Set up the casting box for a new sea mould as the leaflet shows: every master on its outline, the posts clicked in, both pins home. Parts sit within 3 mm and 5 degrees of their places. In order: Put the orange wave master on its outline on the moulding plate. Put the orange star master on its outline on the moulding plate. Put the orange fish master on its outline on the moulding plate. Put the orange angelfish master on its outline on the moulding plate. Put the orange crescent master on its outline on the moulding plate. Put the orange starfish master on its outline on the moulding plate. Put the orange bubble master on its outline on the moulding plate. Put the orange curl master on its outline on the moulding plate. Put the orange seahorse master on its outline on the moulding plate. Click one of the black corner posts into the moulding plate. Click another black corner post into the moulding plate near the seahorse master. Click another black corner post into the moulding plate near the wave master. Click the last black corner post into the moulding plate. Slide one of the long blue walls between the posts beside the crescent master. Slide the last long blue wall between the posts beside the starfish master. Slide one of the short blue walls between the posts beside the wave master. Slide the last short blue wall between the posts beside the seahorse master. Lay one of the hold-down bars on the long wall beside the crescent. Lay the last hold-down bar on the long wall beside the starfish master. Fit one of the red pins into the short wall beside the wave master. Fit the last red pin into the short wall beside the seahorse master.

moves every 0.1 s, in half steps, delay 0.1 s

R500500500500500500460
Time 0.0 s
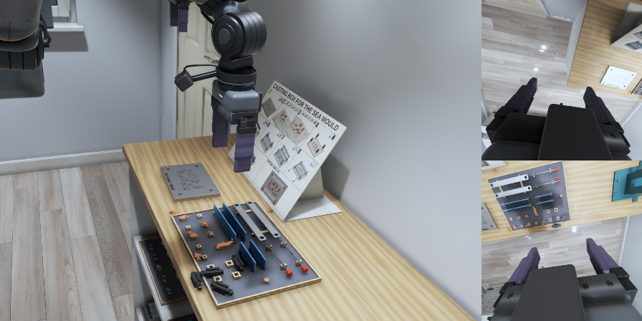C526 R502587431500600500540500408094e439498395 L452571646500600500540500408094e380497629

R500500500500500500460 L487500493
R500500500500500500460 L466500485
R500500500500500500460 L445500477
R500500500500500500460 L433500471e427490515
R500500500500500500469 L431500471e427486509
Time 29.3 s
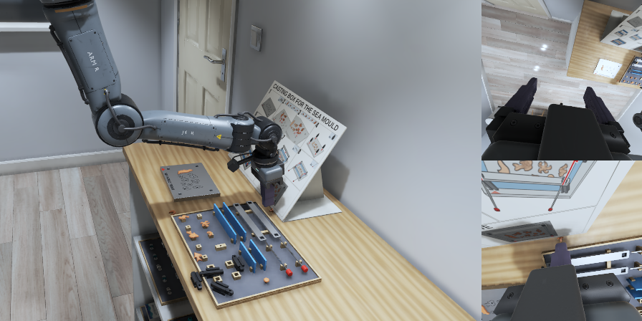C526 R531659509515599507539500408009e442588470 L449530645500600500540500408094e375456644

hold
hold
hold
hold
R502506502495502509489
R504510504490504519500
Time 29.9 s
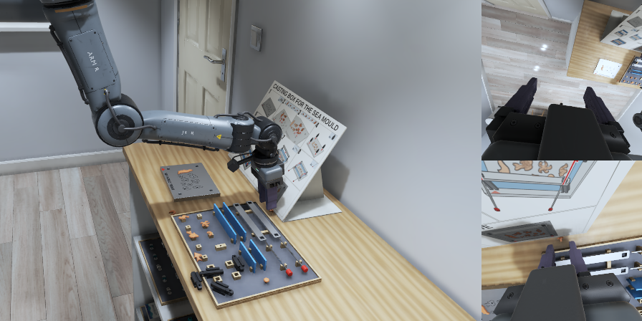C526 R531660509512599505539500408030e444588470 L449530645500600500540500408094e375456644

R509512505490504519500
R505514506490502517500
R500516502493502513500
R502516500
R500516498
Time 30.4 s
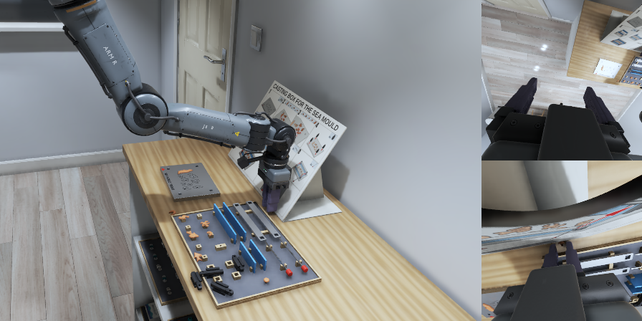C526 R533664510499600498537498407019e454583475 L449530645500600500540500408094e375456644

R498512500
hold
R500502500
hold
hold
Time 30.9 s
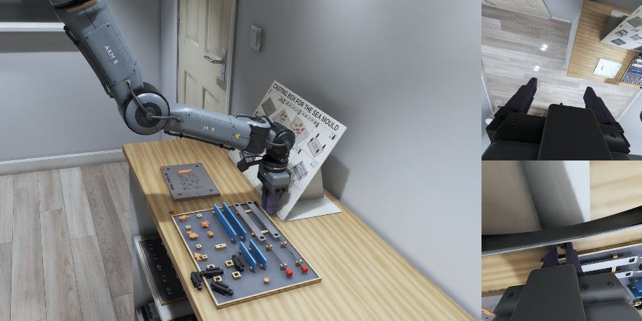C526 R532665510499600498537498407019e454583475 L449530645500600500540500408094e375456644

R500500500500500500497
hold
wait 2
R500500500500500500497
hold
R500500500500500500497
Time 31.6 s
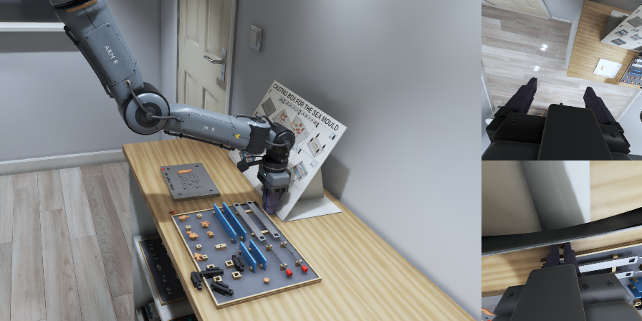C526 R532665510499600498537498407012e454583475 L449530645500600500540500408094e375456644

hold
hold
R500500500500500500496
R500500500500500500509
hold
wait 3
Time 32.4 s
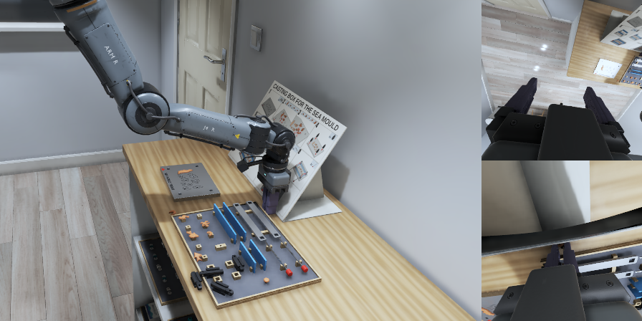C526 R532665510499600498537498407012e454583475 L449530645500600500540500408094e375456644

hold
hold
R500490500
R500480500
R498472500
R494466503
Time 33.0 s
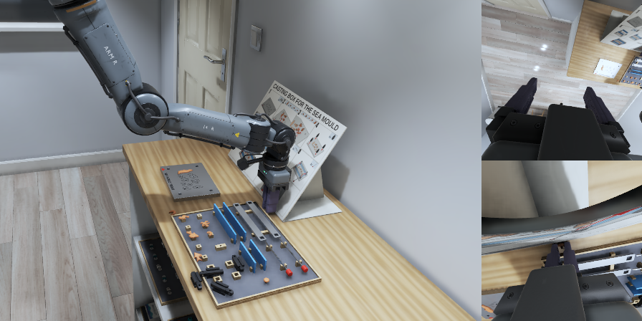C526 R532662510499600498537498407012e453584475 L449530645500600500540500408094e375456644

R481468510500500498500
R464476518
R438490526502502496500
R421498536503502494500
R406502544503502492500
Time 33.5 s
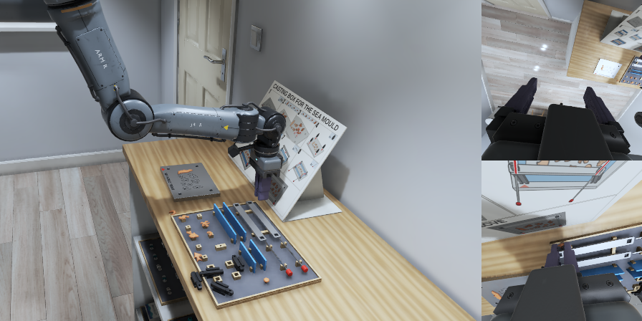C526 R524656514502600499536498407012e444587473 L449530645500600500540500408094e375456644

R402502546505502491500
R402502544505500491500
R410500541503500494500
R427500533504502496500
R448502525502502496500
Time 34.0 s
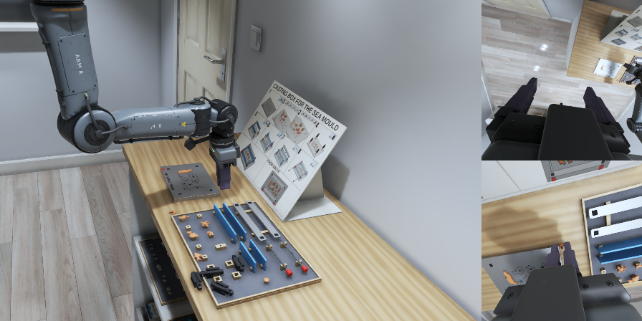C526 R496656527510599502535499406012e425591462 L449530645500600500540500408094e375456644

R469506515502500498500
R489508507
R496508502
R500508500
R500506500
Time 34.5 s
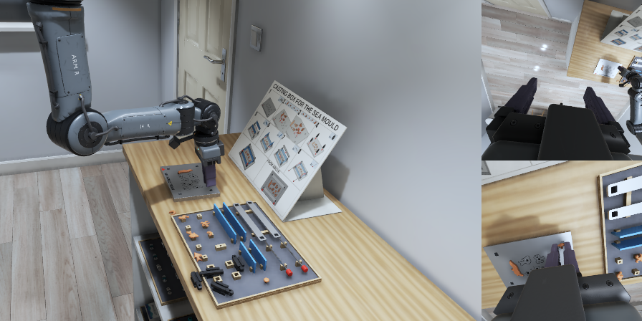C526 R490658529511599504534499406012e423591461 L449530645500600500540500408094e375456644

R500504500
hold
hold
hold
R500506498500496500500
R500510498500494498500
